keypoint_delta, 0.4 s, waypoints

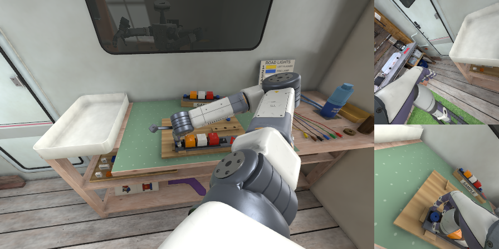R -46 499 489, 0 100 1, -13 -1 99, 14, tips 7 25 124, 25 64 125, 6 45 70, -10 42 62, -22 41 56. L -493 295 210, 0 100 0, 86 0 -52, 96, tips 15 12 123, 21 -106 124, 4 -106 125, -13 -107 122, -28 -104 102. Base. Head -59 39. Camera 553, 0 63 78, 100 0 0

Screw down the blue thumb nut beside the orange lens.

R500500500498500514501500486t500515499i501485498m500500500r500500500l500500500 L500500500 B500500500
